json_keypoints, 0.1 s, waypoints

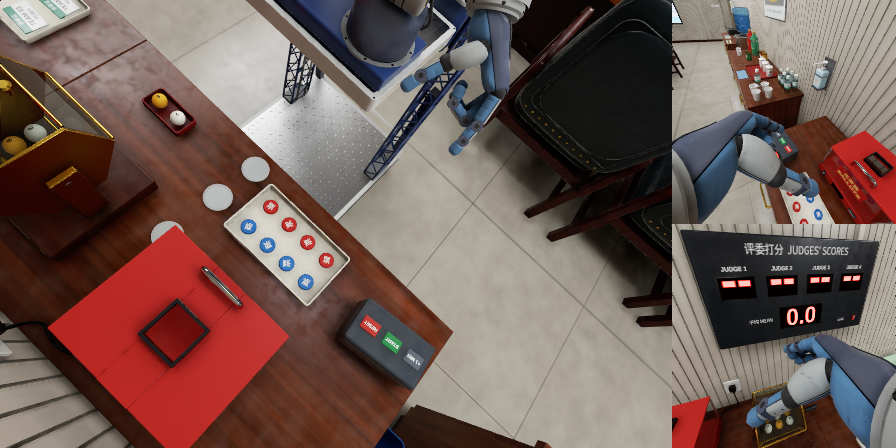R 621 -111 1374, 57 58 -59, 77 -63 12, 81, tips 13 -10 103, 18 89 104, 3 90 105, -11 90 102. L 489 352 1294, 73 -17 -66, -7 -98 17, 54, tips 13 6 104, 13 -84 105, 5 -37 62, -9 -34 55. Camera 803 374 1616, -38 -4 -92, -65 72 23
{"right": {"points": [552.4, -180.5, 1444.4, 582.3, -79.4, 1368.0, 659.3, -143.0, 1380.3], "thumb": [12.5, -10.3, 103.3], "index": [17.8, 89.0, 104.3], "middle": [3.3, 89.6, 105.3], "ring": [-10.6, 89.9, 102.2]}, "left": {"points": [401.5, 371.8, 1373.3, 486.6, 315.8, 1299.9, 491.4, 388.2, 1287.2], "thumb": [12.8, 5.6, 104.2], "index": [13.0, -84.5, 105.0], "middle": [4.8, -36.8, 62.1], "ring": [-8.5, -34.0, 55.3]}}

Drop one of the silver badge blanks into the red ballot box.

{"right": {"points": [552.3, -180.6, 1444.0, 582.2, -79.6, 1367.7, 659.2, -143.1, 1380.0]}, "left": {"points": [482.3, 335.1, 1332.4, 565.9, 263.6, 1271.9, 578.0, 333.2, 1251.2], "thumb": [12.7, 5.5, 104.2], "index": [12.9, -84.7, 104.9], "middle": [4.7, -36.8, 62.0], "ring": [-8.6, -34.0, 55.2]}}
